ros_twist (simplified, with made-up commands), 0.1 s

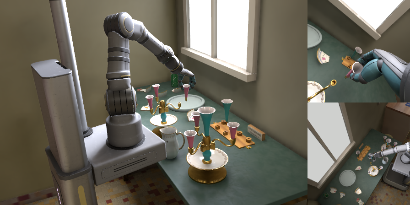R 476 192 248, 4 14 -99, 95 -30 0, 18, tips 13 22 104, 20 52 106, 5 53 105. Base. Camera -328 -958 761, 44 81 -38, 86 -50 -7

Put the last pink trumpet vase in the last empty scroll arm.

twist: {linear: {x: -0.040, y: 0.060, z: -0.021}, angular: {x: 0.00, y: 0.08, z: 0.07}}
gripper: {position: 0.003}
thumb: {thumb_x: 0.000, thumb_y: 0.000, thumb_z: 0.000}
index: {index_x: 0.000, index_y: 0.000, index_z: 0.000}
middle: {middle_x: 0.000, middle_y: 0.000, middle_z: 0.000}
cmd_vel: {linear: {x: 0.000, y: 0.000}, angular: {z: 0.00}}
